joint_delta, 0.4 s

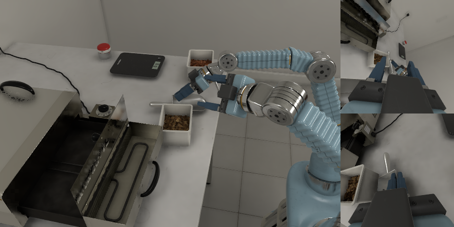R joints -34 20 -27 78 11 35 -9, 677 -128 899, 75 33 -57, 22 -94 -26, 6. L joints -24 4 1 58 -2 58 30, 534 142 1148, 79 -50 -35, -13 -70 70, 60. Torso joints 252. Camera 450 804 1668, 20 -72 -67, -97 -23 -5

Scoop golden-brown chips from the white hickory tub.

R495489494442486566516494
